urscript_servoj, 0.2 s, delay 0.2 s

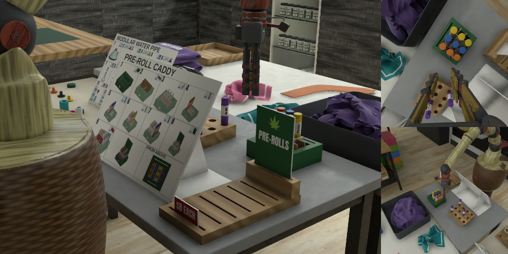R joints -18 37 19 72 -1 52 -123, 695 217 186, 0 -1 -100, -62 -78 1, 34. Torso joints 330. Base. Camera -61 -1024 598, 39 85 -35, 91 -42 0
servoj([-0.3178, 0.6395, 0.3356, 1.2618, -0.0112, 0.9006, -2.1431])
rq_move(189)
set_torso([0.330])
set_base([0.000, 0.000, 0.0000])

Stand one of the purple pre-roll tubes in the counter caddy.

servoj([-0.4453, 0.6957, 0.3218, 1.2017, -0.0011, 0.9159, -1.9412])
set_base([0.000, 0.000, 0.0002])
